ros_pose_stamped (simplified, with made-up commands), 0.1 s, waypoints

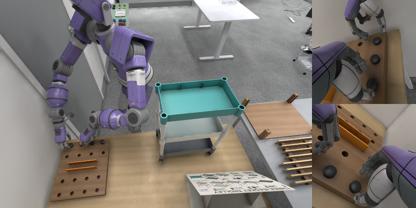R 513 -3 44, 0 0 -100, 64 77 0, 42, tips 15 18 124, 24 75 125, 6 75 125, -10 40 66. L 407 88 45, 0 0 -100, -99 17 0, 42, tips 15 -18 124, 23 -75 125, 6 -75 125, -10 -40 66. Base. Camera 434 724 989, -46 -44 -77, -69 73 0
right_pose: {position: {x: 0.5132, y: -0.0031, z: 0.0435}, orientation: {x: -0.343, y: -0.940, z: 0.001, w: 0.000}}
right_gripper: {position: 0.0418}
right_thumb: {thumb_x: 0.0148, thumb_y: 0.0181, thumb_z: 0.1242}
right_index: {index_x: 0.0236, index_y: 0.0749, index_z: 0.1253}
right_middle: {middle_x: 0.0060, middle_y: 0.0750, middle_z: 0.1251}
right_ring: {ring_x: -0.0100, ring_y: 0.0400, ring_z: 0.0661}
left_pose: {position: {x: 0.4069, y: 0.0880, z: 0.0447}, orientation: {x: 0.644, y: -0.765, z: -0.001, w: 0.001}}
left_gripper: {position: 0.0417}
left_thumb: {thumb_x: 0.0150, thumb_y: -0.0184, thumb_z: 0.1241}
left_index: {index_x: 0.0232, index_y: -0.0748, index_z: 0.1250}
left_middle: {middle_x: 0.0060, middle_y: -0.0754, middle_z: 0.1248}
left_ring: {ring_x: -0.0099, ring_y: -0.0403, ring_z: 0.0660}
base: {forward: 0.0000, left: 0.0000, turn_left: 0.000}

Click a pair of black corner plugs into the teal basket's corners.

right_pose: {position: {x: 0.5136, y: -0.0031, z: 0.0437}, orientation: {x: -0.342, y: -0.940, z: -0.002, w: 0.001}}
right_gripper: {position: 0.0420}
right_thumb: {thumb_x: 0.0149, thumb_y: 0.0180, thumb_z: 0.1243}
right_index: {index_x: 0.0236, index_y: 0.0750, index_z: 0.1253}
right_middle: {middle_x: 0.0059, middle_y: 0.0751, middle_z: 0.1251}
right_ring: {ring_x: -0.0092, ring_y: 0.0400, ring_z: 0.0662}
left_pose: {position: {x: 0.4068, y: 0.0883, z: 0.0442}, orientation: {x: 0.644, y: -0.765, z: 0.000, w: 0.001}}
left_thumb: {thumb_x: 0.0151, thumb_y: -0.0182, thumb_z: 0.1242}
left_ring: {ring_x: -0.0098, ring_y: -0.0403, ring_z: 0.0660}
base: {forward: 0.0002, left: -0.0001, turn_left: 0.000}
